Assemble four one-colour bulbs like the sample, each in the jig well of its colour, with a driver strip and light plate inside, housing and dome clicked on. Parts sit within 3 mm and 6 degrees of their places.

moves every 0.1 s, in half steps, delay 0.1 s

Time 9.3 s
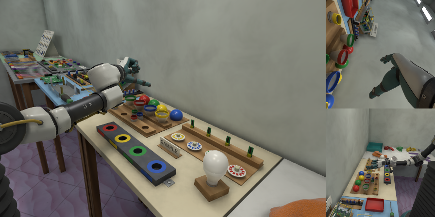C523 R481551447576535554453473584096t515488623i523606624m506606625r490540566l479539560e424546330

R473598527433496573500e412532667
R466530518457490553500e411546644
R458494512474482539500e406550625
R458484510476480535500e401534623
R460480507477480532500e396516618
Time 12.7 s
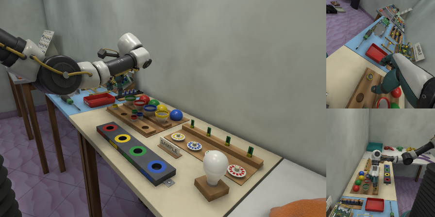C523 R451568455500600499434500576070t515504625i523588625m506591625r490540566l479539560e434532372

R498532499t500504500i500495500m500495500
R496522498t500503500i500498500m500495500
R496512498t500503500m500496500
Rm500497500
R498498499t500507499i500495499m500496499r500501499l500501499
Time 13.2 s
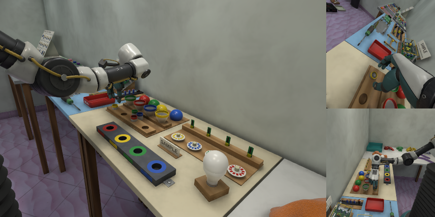C523 R451576455500600499434500576050t515514625i523578625m506579625r490540566l479539560e433533371

Rt500501500i500499500m500499500
Rm500501500
hold
Rm500501500r500500501
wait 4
R495494498
hold
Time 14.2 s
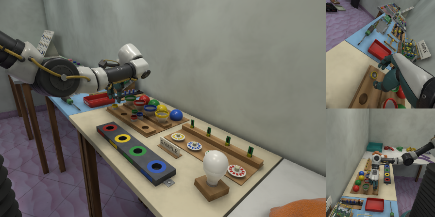C523 R451576455500600500434500576045t515517624i523576625m506577625r490541566l478540559e433533371

hold
hold
R493510501t500505500i501495500m500495500
R490522502
R491532500t500505500i500495500m500495500
R496530500t500505500i500495500m500495500
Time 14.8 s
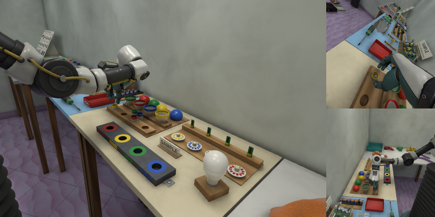C523 R450578455500600499435500576038t515520625i524573625m506573625r490541566l478540559e432534371

R496524498t500504500i500495500m500495500
R496516498t500504500i500495500m500495500
Rt500505500i500494500m500495500
R498500499t500505500i500494500m500495500
Rt500502500i500494500m500495500
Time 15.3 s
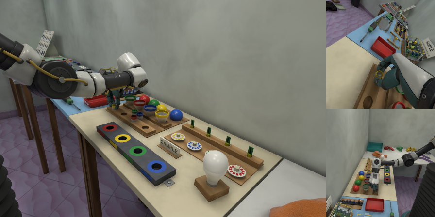C523 R450585455500600499434500576024t515526625i524565626m506566625r490541566l478540559e432534371

Rt500500499i500494500m501500500
Rt500505499i499498499m500499499r500500499
Rt501511498i499498499m500497499r500500497l501500498
R498490499t501510498i499499499
R498482499t500507498m500497499r500500497l501500497
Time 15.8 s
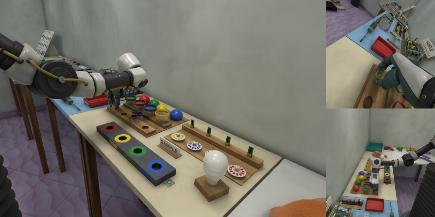C523 R450585455500600500434500576020t515528625i524561626m506564625r490541565l479540559e432534371

R496472498i499496498m500496498r500500497
R498466495t500506499r500500497l500500498
R505466474
R515472450499500502500i500498500r500501498l500501498
R525482423497500503500
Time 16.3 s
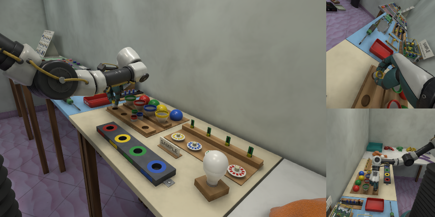C523 R450579454500600500435500576019t515527625i523561625m506564625r490540561l479540555e432535370

R529488408497500503500
R531492398497500503500t501508498i499496499r499501498l500500499
R532494396496500505500t501509498
R532496396496500505500t501510498m500496499r500501498l500501498
R533496394496500505500r500501498
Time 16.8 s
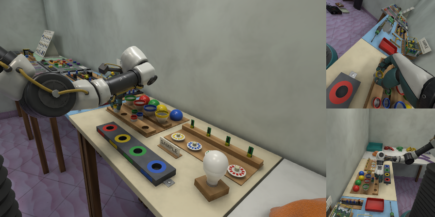C523 R457576434498600498435500576019t515528625i524561626m506564625r490542559l478541553e439539351

R533496394
R532496396496500505500t500509498m500495498l500500499
R531496400t500507498
R530498406497500503500t500506498
R526502420497500503500i500497499m499496499r500500501l501500501
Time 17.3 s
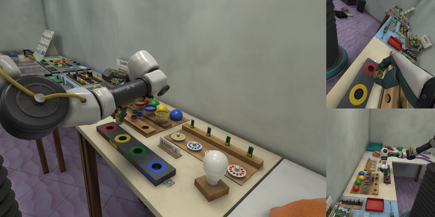C523 R466576406494600495435500576019t515528625i524561626m507564625r490543557l478542551e446535328

R519504436
R510510461
R504516480497498501500
R501514494
hold
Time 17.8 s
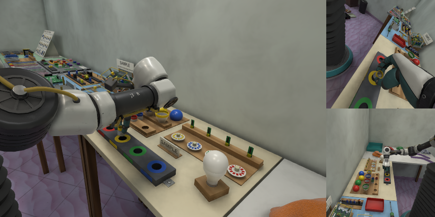C523 R470578391492599493434500576019t515528624i524561625m506564626r490543558l479542552e449531316

R497498501
R497498501
hold
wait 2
R498500499505502498500
R499502497510502498500
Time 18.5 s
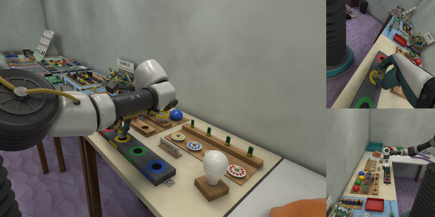C523 R470580391492599493434500575019t515528624i524561625m506564626r490543558l479542552e449531317

R500504496
R499504497504500500500
R497502501
R495502502
R497502503
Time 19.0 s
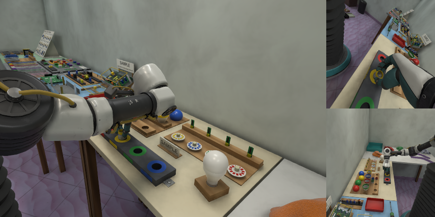C523 R471581391493600498435497576019t515528624i524561625m506564626r490543558l479542552e448531314

hold
R501500503
R504500502
hold
R503498499501500498500
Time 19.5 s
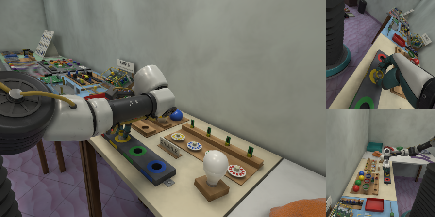C523 R471582392493600498435497576019t515528624i524561625m506564626r490543558l479542552e448531315

R500498500502500496500
R498500499504500495500i499497499
R494500499504500495500
R492500499504500495500
R494500499504500495500
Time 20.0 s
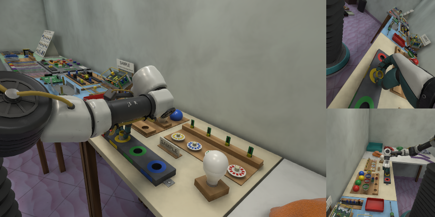C523 R471583391495600500435497576019t515528624i524561625m506564626r490543558l479542552e448531313

R496500498
hold
hold
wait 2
R498500499502500496500
R496502498504500495500
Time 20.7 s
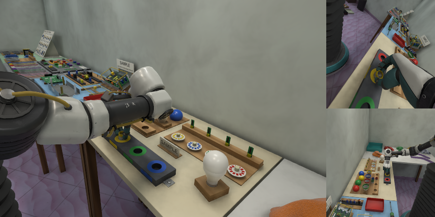C523 R471583391497600502435497576019t515528624i524561625m506564626r490543558l479542552e447531311

R496504498504500495500
R496504498504500495500
hold
R498500499
hold
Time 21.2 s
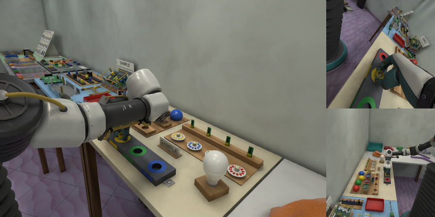C523 R471584391501600505434497575019t515528624i524561625m506564626r490543558l479542552e447531309

R497498501
Ri499496499m501496498
hold
Rt501508499
Rt500504499i500498499m500498499
Rt500501500i500501500m499500500
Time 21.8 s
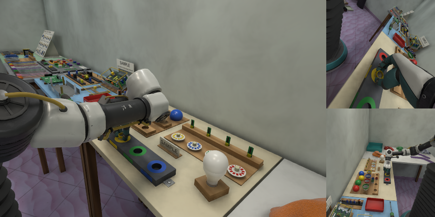C523 R471584391501600505434497575019t515528624i524561625m507564625r490543558l479542552e447531309

R498494499t500498500i500502500m499502500
R498492499t500496500i500504500m500504500
R499484502t500489500i500513500m500511500r500500502l500499502
R498474505i500514500m500511500l500498504
R499468522t500494500r500497504l500499503
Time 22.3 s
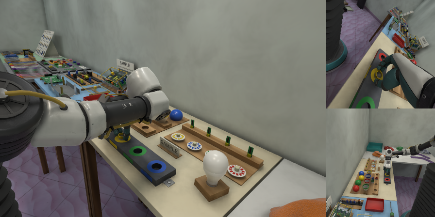C523 R471583391501600505434497575036t515520625i524570625m506572625r490542559l478541553e447530309

R502468545497500501500r500498504l500500503
R506472572r500501503l500500503
R508476593496500500500r500501503l500500502
R508478602496500500500r500500502
R509480604496500500500r500499502l501500501
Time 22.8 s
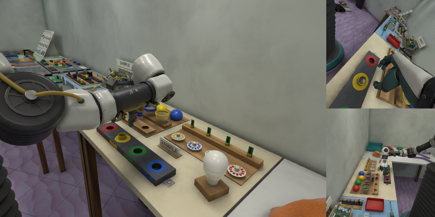C523 R472577406500600502434498575045t515516624i524577625m506577625r490541564l478540558e448533323

R508484593
R505488579498500499500
R504494556l500499501
R501502538
R500506520
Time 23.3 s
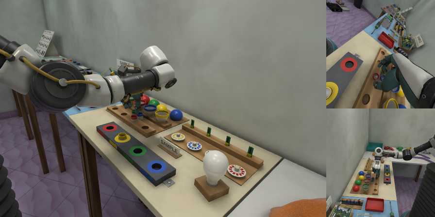C523 R474574426499600500434500575045t515516624i524577625m506577625r490541566l479539559e447532348

R499504506
R498500499
R496498498498500499500
hold
hold
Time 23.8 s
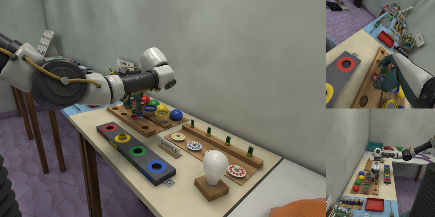C523 R475576428500600499434500575045t515516624i524577625m506577625r490541566l478539560e446532351

hold
R500512500t500505500i500495500m500495500
R503528499
R501536498t500505500i500495500m500495500
R500532500t500505500i500495500m500495500
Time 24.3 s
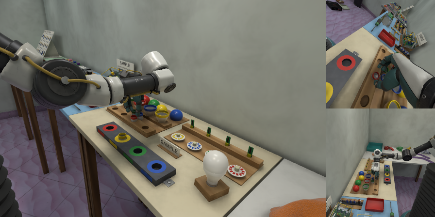C523 R475580428500600499434500575037t515521625i524573625m506573625r490541566l478539560e446532352

R498524499t500504500i500495500m500495500
R498516499t500505500i500495500m500495500
Rt500505500i500495500m500495500
R496500498t500505500i500495500m500495500
Rt500505500i500495500m500495500
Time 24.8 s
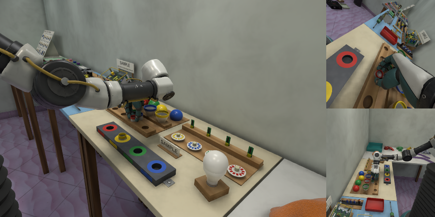C523 R475585428500600499434500575023t515527625i524565625m506565625r490541566l478539560e445532353

Rt500501500i500499500m500499500
Rt501506498i499498499m500498499l500500499
Rt501510497i499497499m500497498r500500497l501500497
R498490499i499496499m500496498
R498482499t501509498i499495499m500495498r500500497l501501497
R496470498r500500497l501501497
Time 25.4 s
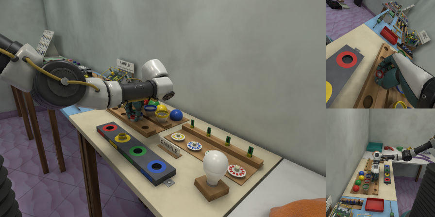C523 R475585428500600499434500575020t515529624i524564626m506564625r490541564l479539558e445532353

R493462495500502500500
R477462477499506502500t500509498r500500497l500500498
R456470457496512505500
R435480434494516508500r500501497l500500498
R428488429493518510500
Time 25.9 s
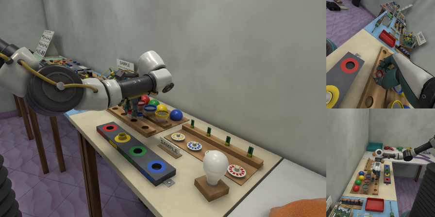C523 R471578424499600498438500578019t515529624i523564626m506563625r490540559l479540554e445535345

R431496433493516510500
R443500447494514508500r499501498l500501499
R462510466
R481516483498504504500
R493514495
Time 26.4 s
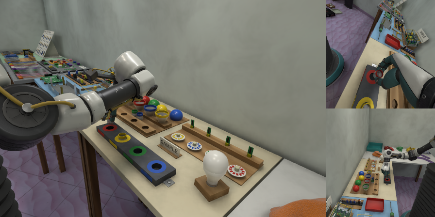C523 R457577409492599494448500585019t515529624i523564626m506563625r490542556l479541551e442539325

R498506499
hold
hold
hold
R500506500501500503500
R501512498500502504500
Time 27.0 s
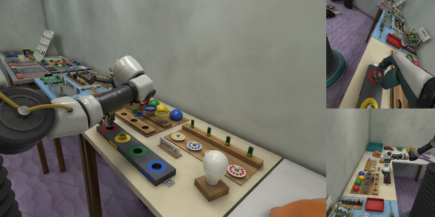C523 R456580408491599494448500586019t515529624i523564626m506563625r490542556l478541551e442539324

R500512500500502504500
R497506501
R497502503
R497500501
R502500501
